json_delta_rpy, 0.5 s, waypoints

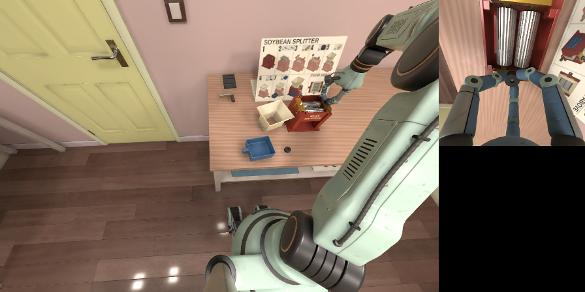R 478 -295 147, -1 0 -100, 91 -41 -1, 22, tips 0 -18 146, 18 6 146, -14 13 146. Base. Camera 36 207 620, 46 -2 -89, -5 -100 0

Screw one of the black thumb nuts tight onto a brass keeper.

{"arm": {"position": {"x": -0.2, "y": -0.2, "z": -0.2}, "rotation": {"roll": 0.0, "pitch": 0.0, "yaw": -0.5}, "grip": 0.28, "thumb": {"thumb_x": 0.0, "thumb_y": -8.7, "thumb_z": 0.2}, "index": {"index_x": 6.6, "index_y": 7.3, "index_z": 0.2}, "middle": {"middle_x": -10.4, "middle_y": 1.6, "middle_z": 0.1}}, "base": {"forward": 0.1, "left": -0.1, "turn_left": 0.0}}
